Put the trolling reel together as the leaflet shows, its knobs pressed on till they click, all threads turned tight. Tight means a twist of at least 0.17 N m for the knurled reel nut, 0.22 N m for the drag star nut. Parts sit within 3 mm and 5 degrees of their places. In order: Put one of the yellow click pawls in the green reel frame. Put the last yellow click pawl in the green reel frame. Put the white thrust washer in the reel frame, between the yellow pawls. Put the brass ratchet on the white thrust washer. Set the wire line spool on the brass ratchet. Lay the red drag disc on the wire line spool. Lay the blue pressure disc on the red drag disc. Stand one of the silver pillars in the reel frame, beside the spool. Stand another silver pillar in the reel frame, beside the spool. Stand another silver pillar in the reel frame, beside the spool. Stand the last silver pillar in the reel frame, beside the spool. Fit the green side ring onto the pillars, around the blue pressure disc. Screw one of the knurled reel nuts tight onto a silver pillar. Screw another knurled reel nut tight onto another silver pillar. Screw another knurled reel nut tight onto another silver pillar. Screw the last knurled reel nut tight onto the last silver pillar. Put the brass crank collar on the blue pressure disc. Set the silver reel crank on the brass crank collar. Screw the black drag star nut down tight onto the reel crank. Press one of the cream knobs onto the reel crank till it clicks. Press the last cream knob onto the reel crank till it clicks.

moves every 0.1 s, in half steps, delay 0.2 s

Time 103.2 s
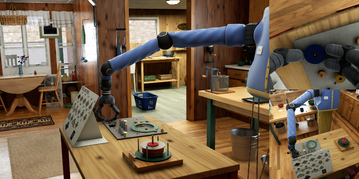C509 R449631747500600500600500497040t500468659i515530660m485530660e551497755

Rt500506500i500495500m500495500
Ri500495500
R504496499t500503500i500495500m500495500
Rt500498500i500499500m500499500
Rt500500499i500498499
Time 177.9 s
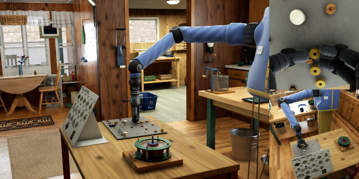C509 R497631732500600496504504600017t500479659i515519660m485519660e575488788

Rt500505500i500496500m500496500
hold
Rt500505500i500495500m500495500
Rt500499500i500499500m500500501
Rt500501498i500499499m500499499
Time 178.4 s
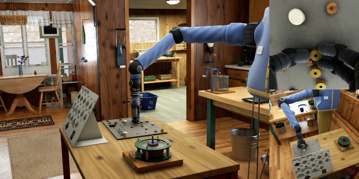C509 R497631731500600496504504600011t500483659i515517660m485517660e575488788

Rt500502497i500498498m500498498
Rt500503498
Ri500498499
hold
hold
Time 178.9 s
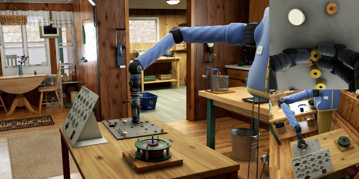C509 R497631731500600496504504600011t500483658i515516660m485516660e575489788

R502486499t500502500m500497499
R502476495
R503470480500494500500
R503470456500488500500
R502472420500482500500e464484460
R504476390502474499500
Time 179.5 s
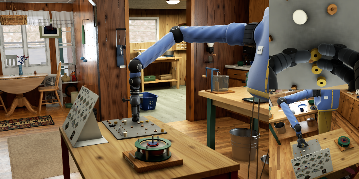C509 R497627729500600496501504600011t500483658i515516660m485516660e574486787

R506478374502470499500
R508480371500468500500
R506478372500468500500
R506478372500468500500e447486421
R506478372500468500500e446486413
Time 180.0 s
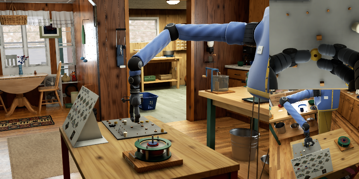C509 R498622699501600496476504597011t500483658i515516660m485516660e561482770

R506478372500468500500e451488414
R505476370500470500500e451492409
R508480371500470500500e454496406
R506478372498468501500e459488400
R508480373498468501500e463492401
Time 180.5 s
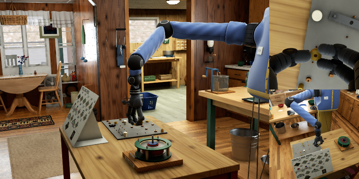C509 R498617666502600497449503586011t500483658i515516660m485516660e547478746

R506476374500470500500
R506476372500470500500
R506480372500468500500
R506478372498468501500
R506478372498468501500
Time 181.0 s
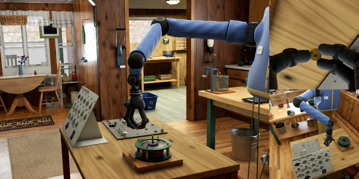C509 R499612632503600498427504568011t500483658i515516660m485516660e539475718

R508478373498468501500
R507480376500470500500
R506482383500472500500
R505494411498478501500
R504504443499486503500
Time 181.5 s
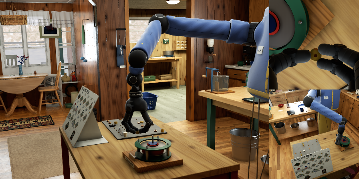C509 R500607598504600499410505544011t500483658i515516660m485516660e536473688

R502506476
hold
hold
R504498499
hold
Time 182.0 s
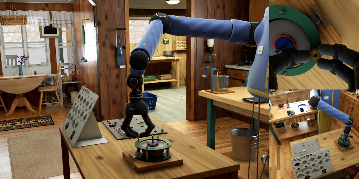C509 R500608588504600498407504536011t500483658i515516660m485516660e536474681

hold
R502498499
hold
hold
R504498499
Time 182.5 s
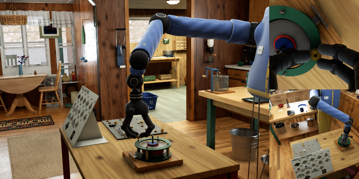C509 R500608588504600498407504536011t500483658i515516660m485516660e536474681

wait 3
R502498499
R503500501
R502502499
R504502499
R504502499
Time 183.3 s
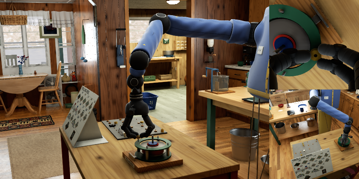C509 R500609588504600498407504536011t500483658i515516660m485516660e536474681

R502502499
R502502499
R504504499
R504504499
hold
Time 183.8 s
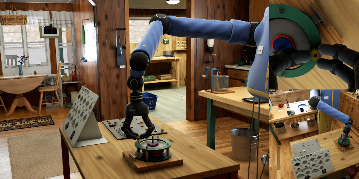C509 R500610588504600498407504536011t500483658i515516660m485516660e536475681

hold
R502498499
hold
Ri500497498m500497498
R503500497500508500500t500504499i500495498m500496498
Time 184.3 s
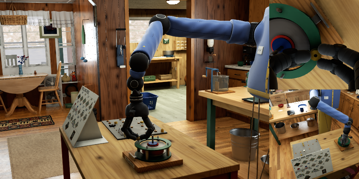C509 R500611588504600498407504536011t500483658i515516660m485516660e536476681

R503502497500522500500
R502502499499546498500t500504498m500495497
R502502499499570498500
R502502499502588499500
R501500497502600499500m500496498e497538514
